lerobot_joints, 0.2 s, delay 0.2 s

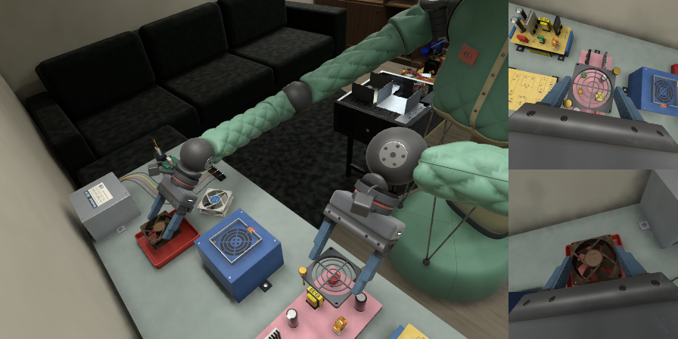R joints 67 12 -53 63 -143 57 22, 1131 10 64, 72 26 -64, 34 -94 0, 79. L joints 100 61 -97 114 -125 79 77, 831 369 182, 62 23 -75, 34 -94 0, 79. Torso joints 544. Camera 991 620 670, -16 -74 -65, -93 34 -15
{"right_j1.pos": 66.6, "right_j2.pos": 12.4, "right_j3.pos": -53.4, "right_j4.pos": 63.3, "right_j5.pos": -142.8, "right_j6.pos": 56.7, "right_j7.pos": 21.7, "right_grip.pos": 72, "left_j1.pos": 100.3, "left_j2.pos": 60.8, "left_j3.pos": -96.6, "left_j4.pos": 114.3, "left_j5.pos": -124.8, "left_j6.pos": 79.0, "left_j7.pos": 77.2, "left_grip.pos": 71, "t1.pos": 544.1}

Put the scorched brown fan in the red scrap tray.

{"right_j1.pos": 65.5, "right_j2.pos": 12.6, "right_j3.pos": -53.7, "right_j4.pos": 64.0, "right_j5.pos": -143.6, "right_j6.pos": 56.1, "right_j7.pos": 22.3, "right_grip.pos": 64, "left_j1.pos": 100.3, "left_j2.pos": 60.8, "left_j3.pos": -96.7, "left_j4.pos": 114.3, "left_j5.pos": -124.9, "left_j6.pos": 79.0, "left_j7.pos": 77.2, "left_grip.pos": 62, "t1.pos": 544.2}
